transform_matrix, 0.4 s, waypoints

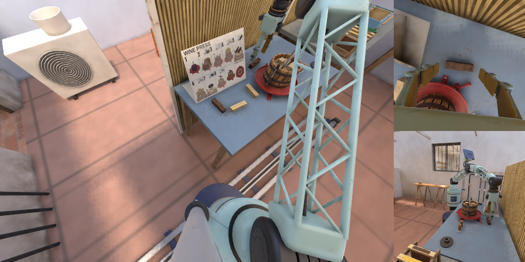R 1037 329 843, 0 0 -100, 97 -25 0, 130. Base. Head 31 64. Camera 34 242 1445, 38 23 -90, 51 -86 0
matrix: 0.253 0.968 -0.003 1.037 0.968 -0.253 -0.002 0.329 -0.002 -0.002 -1.000 0.843; gripper: 0.130
base: 0.000 0.000 0.000
head: 0.539 1.113

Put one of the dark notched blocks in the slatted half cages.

matrix: 0.253 0.968 0.006 1.037 0.968 -0.253 -0.002 0.329 0.000 0.006 -1.000 0.803
